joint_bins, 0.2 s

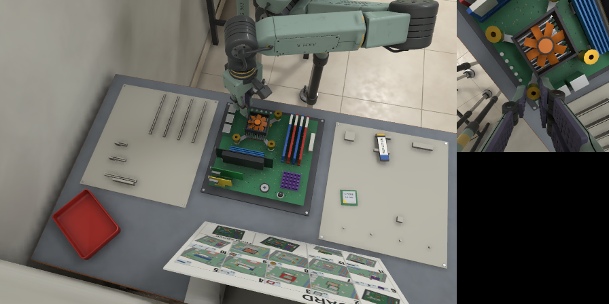R joints -69 112 62 136 55 92 -130, 503 -41 853, 0 0 -100, 84 -55 0, 17. Torso joints 497. Base. Camera 1014 102 1681, -40 -16 -90, -24 97 -7

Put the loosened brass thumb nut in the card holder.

138 122 122 122 127 139 121 20 127 128 128 128
